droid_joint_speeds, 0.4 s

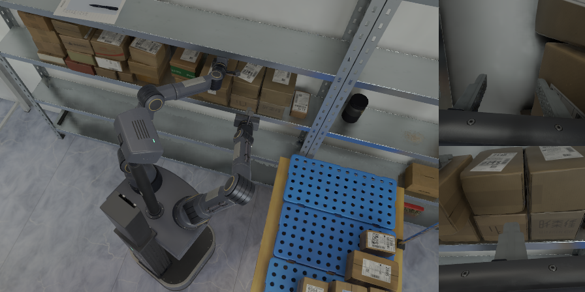R joints 23 13 38 113 7 -6 145, 567 -109 1216, 85 41 -34, 43 -90 -3, 0. L joints -31 39 -13 71 84 -44 6, 729 145 1298, 91 36 -20, -18 -7 -98, 68. Torso joints 573. Base. Camera -299 -546 2583, 40 28 -87, 60 -80 2

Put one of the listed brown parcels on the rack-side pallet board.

[0.01, -0.01, 0.01, 0.01, 0.00, 0.00, 0.00, 1.00, -0.03, -0.06, 0.04, -0.04, 0.09, -0.06, -0.15, 0.37, 0.000, 0.000, 0.000, 0.000]
